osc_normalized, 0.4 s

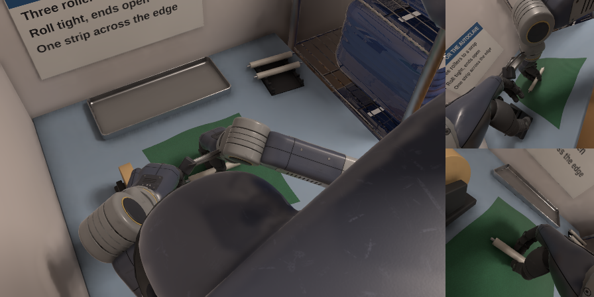R 471 52 866, 0 0 -100, 100 0 0, 18, tips 15 31 124, 24 65 125, 6 64 125, -10 43 56, -22 42 51. L 365 183 973, 15 -10 -98, -80 57 -18, 40, tips 15 -19 124, 23 -74 125, 6 -74 125, -10 -40 66, -22 -39 59. Base. Camera -54 265 1643, 57 -25 -78, -44 -90 -3

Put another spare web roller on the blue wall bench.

[0.007, -0.005, 0.084, 0.000, 0.000, 0.000, 0.44, -0.001, -0.023, 0.000, 0.000, 0.016, 0.000, 0.000, 0.024, 0.000, -0.001, -0.011, 0.049, 0.001, -0.009, 0.035, 0.000, 0.000, 0.000, 0.000, 0.000, 0.000, 0.17, 0.000, 0.000, 0.000, 0.000, 0.000, 0.000, 0.000, 0.000, 0.000, 0.000, 0.000, 0.000, 0.000, 0.000, 0.000, 0.000, 0.000, 0.000]
